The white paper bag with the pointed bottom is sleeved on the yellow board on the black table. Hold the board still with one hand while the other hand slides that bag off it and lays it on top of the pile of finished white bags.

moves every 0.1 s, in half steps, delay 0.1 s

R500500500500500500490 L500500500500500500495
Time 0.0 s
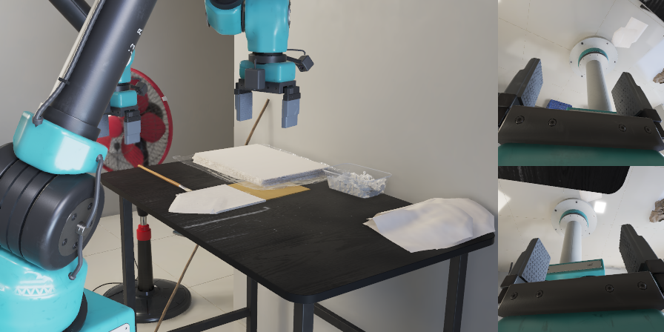C515 R508562550500600500579500438094 L425584614500600500578500438094

R501504514502498498500 L507502505499496496500
R502510535505498497485 L520504512496492489491
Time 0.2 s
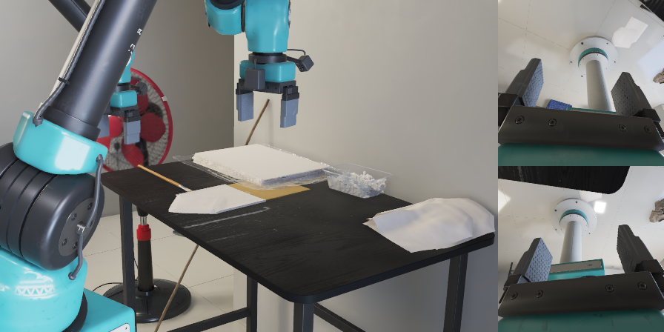C515 R508562551500600501579500439084 L425584614501600500579499439089

R503518560509496496500 L529508518495488485500
R506524576511494494488 L531510520495486483495
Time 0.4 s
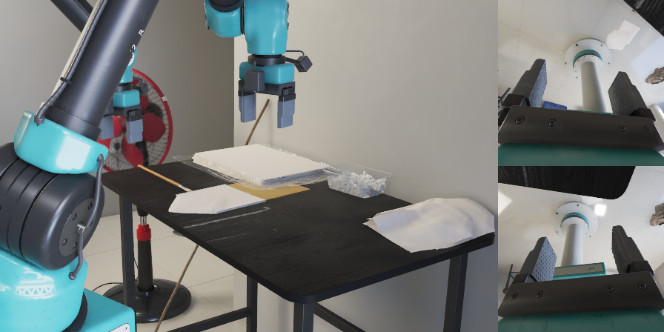C515 R509565560502600505580501440069 L429585616509600497582491444079

R508530589514492492500 L532510522495486481500
R508532595516492491488 L534512523494486480494
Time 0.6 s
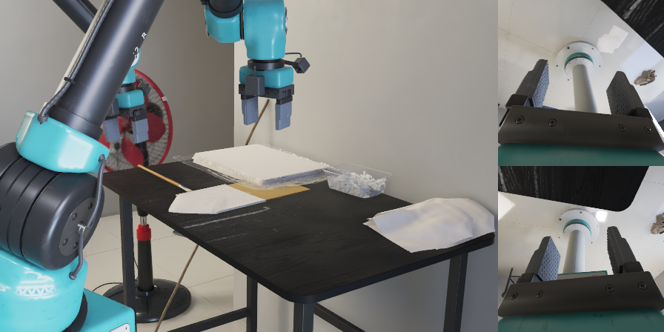C515 R509567567504600509582501442063 L432586618514599497584486447079

R508532597516492491500 L532512522494486480500
R506534599516492491488 L532512522494486480495
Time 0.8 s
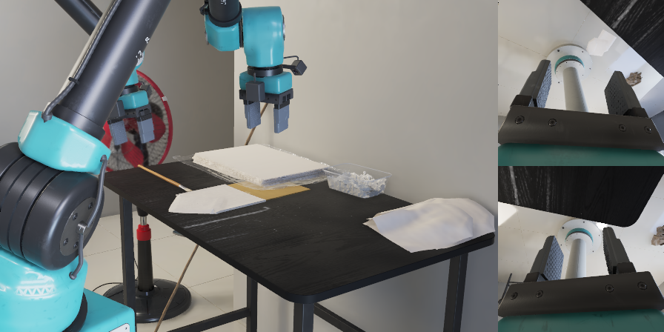C515 R510572581508598516584502445048 L436588621524597495585477454068

R506532597516492491500 L530514522495486481500
R506534597516492491489 L528514522495486481495
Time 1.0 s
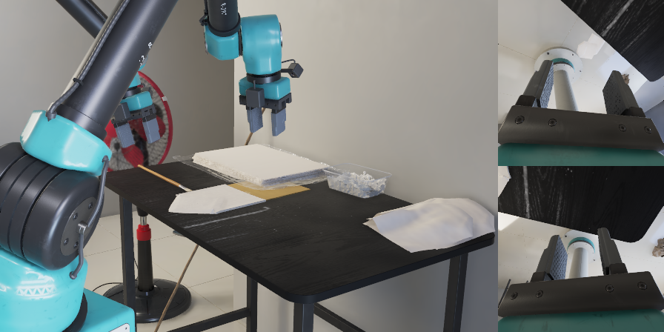C515 R510575589510597520585502447043 L439589623529596495586471457068

R507534595516492491500 L529514520494486480500
R507536595516492491488 L529516520494486480494
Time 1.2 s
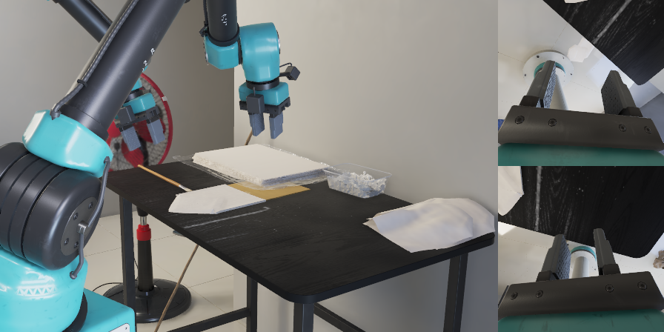C515 R511579602513595528587503451028 L443591626538592494585462464058

R508538597516492491500 L528518522494486480500
R507538595516492491488 L527518521495486481495
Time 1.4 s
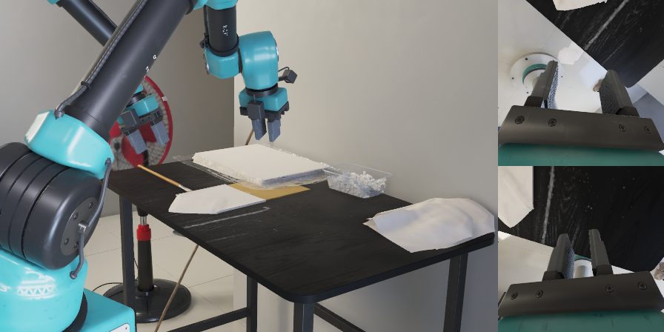C515 R511584612515593533589502454018 L446593629545589495584455470052

R507540593516492491500 L527520521495484481500
R507540593516492491487 L525522519494484480495
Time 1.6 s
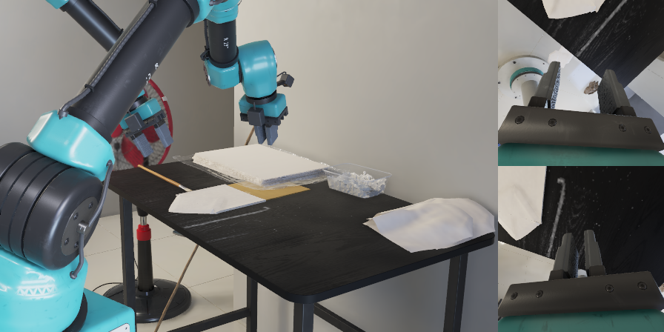C515 R512588622517591539590502456008 L449596631552585496582449476047

R509544593516492491500 L523522521494486480500
R507544591516492491500 L521522518494486480500
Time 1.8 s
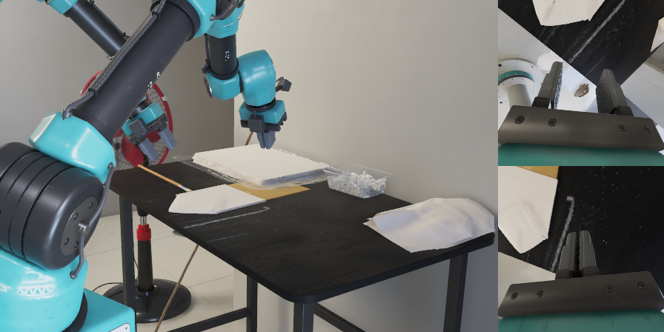C515 R512592630518588543591502459000 L451597633557582497580444480047

R507548591516492491500 L519526518494486480500
R506546589518492491500 L517528516494486480500
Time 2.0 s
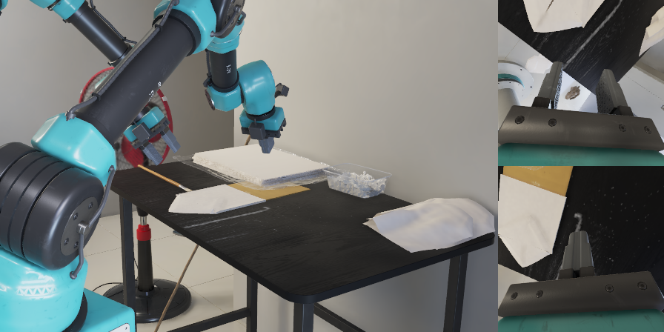C515 R513598642519584550593501462000 L454601635564577499576436487047

R506550587516492493500 L515528515494486480500
R506556585514494492500 L513530515494486480500
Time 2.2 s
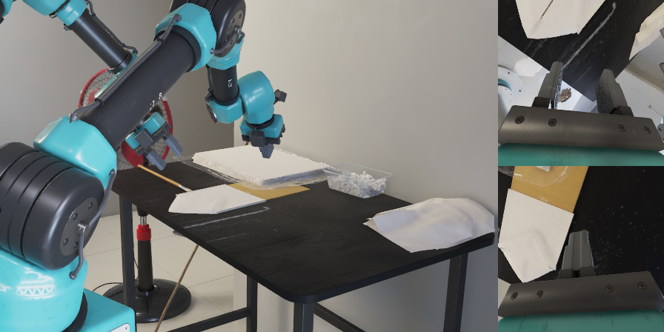C515 R513603649520582554593501465000 L455603636568573500573432491047

R508556579509496494500 L512528514495486481500
R507556571 L510528512495488481500
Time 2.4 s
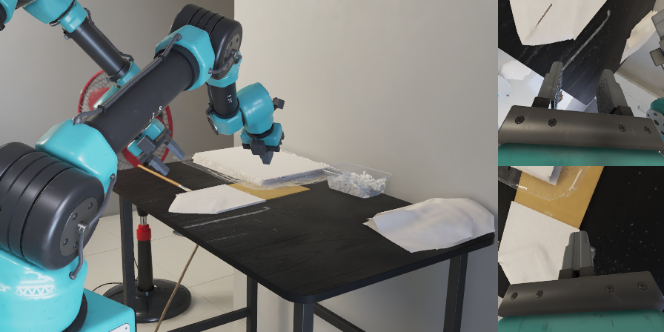C515 R513609658521579557594500466000 L456607638573568503568427496047

R504556564 L508530512495488481500
R503554551 L504532509493488482500
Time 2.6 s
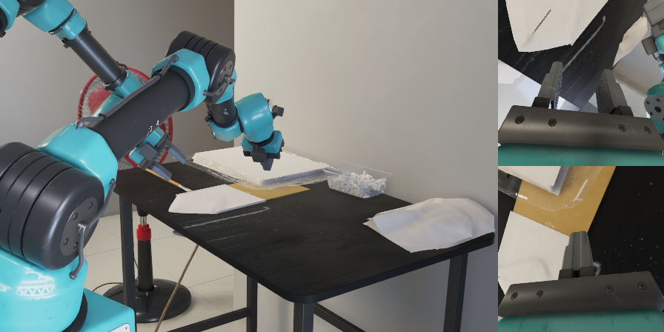C515 R514615665521579558594500466000 L457610639578563505563422500047

R502542535502500500500 L503526507495490485500
R501520516 L501512504498494491500
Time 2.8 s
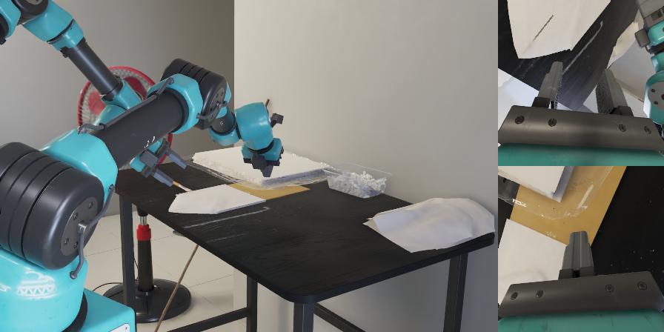C515 R514620669521579558594500466000 L458613640581558507558419505047

hold
R500500500
